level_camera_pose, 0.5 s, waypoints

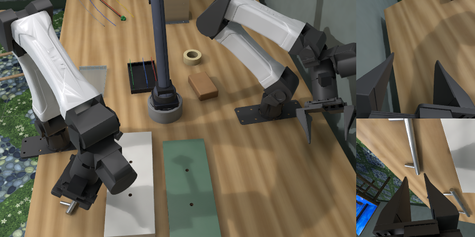R -217 692 450, -43 89 -14, 89 38 -25, 30. L 339 623 538, 3 56 -83, -87 43 26, 75. Camera 753, 0 72 69, 100 0 0
R446673363457589486589538475030 L585656385503556417413543526075

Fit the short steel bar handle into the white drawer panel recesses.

R446676362459590486589537475027
